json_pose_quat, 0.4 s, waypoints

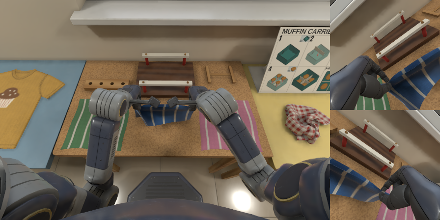R 401 -100 119, 4 5 -100, 100 -3 4, 0, tips 16 39 123, 16 55 124, 7 45 62, -10 43 56, -22 42 51. L 406 103 119, 4 -5 -100, -100 2 -4, 0, tips 16 -38 124, 16 -54 125, 6 -45 63, -10 -43 56, -22 -42 51. Base. Head 0 60. Camera 98 0 622, 50 0 -87, 0 -100 0
{"right": {"position": [0.401, -0.100, 0.119], "rotation": [0.005, -0.718, -0.695, -0.031], "gripper": 0.000, "thumb": [0.016, 0.039, 0.123], "index": [0.016, 0.055, 0.124], "middle": [0.007, 0.045, 0.062], "ring": [-0.010, 0.043, 0.056], "little": [-0.022, 0.042, 0.051]}, "left": {"position": [0.406, 0.103, 0.119], "rotation": [0.006, 0.699, -0.714, 0.032], "gripper": 0.000, "thumb": [0.016, -0.038, 0.124], "index": [0.016, -0.054, 0.125], "middle": [0.006, -0.045, 0.063], "ring": [-0.010, -0.043, 0.056], "little": [-0.022, -0.042, 0.051]}, "base": [0.000, 0.000, 0.000], "head": [0.001, 1.049]}

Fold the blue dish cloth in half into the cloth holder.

{"right": {"position": [0.471, -0.108, 0.161], "rotation": [-0.006, -0.711, -0.702, -0.043], "thumb": [0.016, 0.051, 0.119], "index": [0.018, 0.044, 0.120], "ring": [-0.010, 0.044, 0.055], "little": [-0.021, 0.041, 0.051]}, "left": {"position": [0.471, 0.093, 0.160], "rotation": [-0.003, 0.705, -0.708, 0.041], "thumb": [0.016, -0.052, 0.119], "index": [0.018, -0.041, 0.120], "ring": [-0.010, -0.044, 0.055]}}
